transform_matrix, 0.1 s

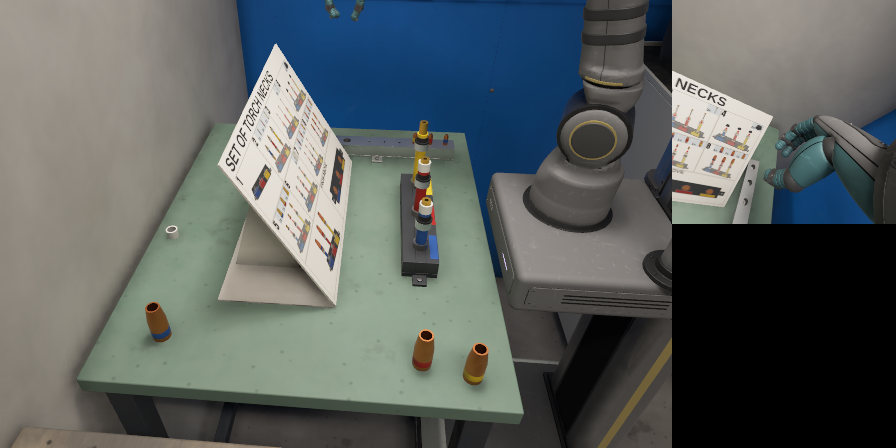R 470 -201 328, 5 16 -99, 93 -38 -1, 27, tips 13 19 104, 20 59 105, 5 59 105. Base. Camera 403 746 627, 7 -76 -64, -100 -9 0
matrix: 0.375 0.926 0.051 0.470 0.913 -0.378 0.155 -0.201 0.163 -0.012 -0.987 0.328; gripper: 0.027; thumb: 0.013 0.019 0.104; index: 0.020 0.059 0.105; middle: 0.005 0.059 0.105
base: 0.000 0.000 0.000

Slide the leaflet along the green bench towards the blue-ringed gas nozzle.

matrix: 0.184 0.983 -0.006 0.504 0.859 -0.158 0.486 -0.227 0.477 -0.095 -0.874 0.270; thumb: 0.013 0.020 0.105; middle: 0.005 0.059 0.106
